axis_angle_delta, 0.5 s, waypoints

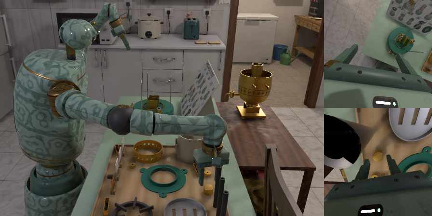R 610 -533 59, 0 0 -100, -100 -5 0, 48. L 415 342 346, 42 0 -91, -1 -100 0, 110. Base. Camera 286 -1323 705, 18 90 -41, 98 -19 1

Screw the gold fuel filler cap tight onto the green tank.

right position: 0.0 0.1 -3.1
left position: 0.0 0.0 0.0
